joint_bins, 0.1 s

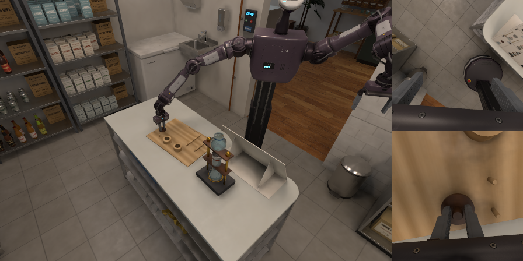R joints 43 65 -119 33 -19 36 38, 258 -713 33, 0 0 -100, 80 -60 1, 21. L joints -24 139 23 90 -79 44 115, 482 393 535, 0 0 -100, 0 -100 0, 110. Torso joints 918. Base. Camera 1441 -170 1087, -74 -18 -65, -23 97 0

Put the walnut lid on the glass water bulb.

128 128 128 128 128 128 128 19 128 128 128 128 128 128 128 255 128 128 128 128
